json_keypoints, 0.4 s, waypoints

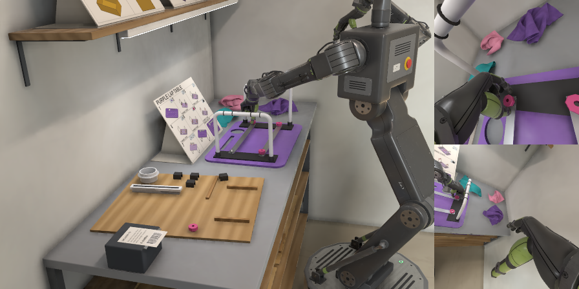R 353 -346 410, -1 0 -100, 100 -1 -1, 96, tips 15 -12 123, 21 106 124, 4 106 125, -13 107 122, -28 104 102. L 644 -14 42, 0 -1 -100, -84 55 0, 15, tips 3 -26 125, 27 -67 126, 7 -45 70, -10 -42 62, -21 -41 56. Base. Camera -748 1549 742, 68 -64 -36, -70 -71 -5
{"right": {"points": [354.2, -345.6, 529.9, 295.2, -345.2, 410.4, 411.2, -345.9, 409.5], "thumb": [15.0, -12.1, 123.1], "index": [21.1, 105.7, 124.2], "middle": [4.0, 106.3, 125.3], "ring": [-12.5, 106.7, 121.6], "little": [-28.1, 104.4, 102.2]}, "left": {"points": [644.9, -13.7, 162.3, 629.9, -4.9, 42.3, 658.8, -23.8, 42.2], "thumb": [2.7, -26.2, 125.0], "index": [26.7, -67.1, 125.7], "middle": [6.5, -44.5, 70.2], "ring": [-9.8, -41.8, 61.9], "little": [-21.2, -40.6, 56.0]}, "base": [0.0, 0.0, 0.000]}

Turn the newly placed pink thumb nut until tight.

{"right": {"points": [353.9, -345.5, 529.9, 295.2, -345.3, 410.2, 411.2, -346.0, 409.6], "thumb": [14.9, -12.0, 123.1], "index": [21.1, 105.6, 124.3], "ring": [-12.6, 106.7, 121.6]}, "left": {"points": [644.7, -14.0, 162.3, 633.8, -8.0, 42.4, 654.2, -20.9, 42.3], "thumb": [16.0, -36.2, 122.8], "index": [16.4, -57.2, 123.4], "middle": [6.5, -44.6, 69.8], "ring": [-9.9, -41.8, 60.2], "little": [-20.8, -40.7, 56.1]}, "base": [0.2, -0.2, 0.000]}
